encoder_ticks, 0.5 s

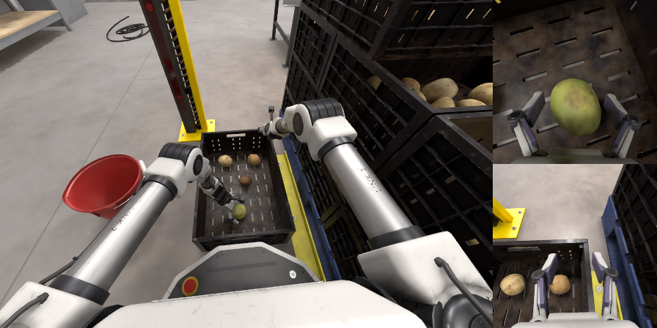R joints 99 -7 59 24 11 161, 834 -183 248, 76 0 -65, 0 -100 0, 60. L joints 85 -18 73 -112 32 -157, 474 -7 32, -18 -49 -86, -94 34 0, 96. Torso joints 73. Camera 129 -7 878, 61 -6 -79, -9 -100 0
3175,1972,2721,2318,2172,3883,60,3011,1848,2877,770,2414,260,96,73

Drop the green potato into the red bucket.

3175,1972,2721,2319,2172,3883,60,3012,1847,2878,773,2412,258,64,73
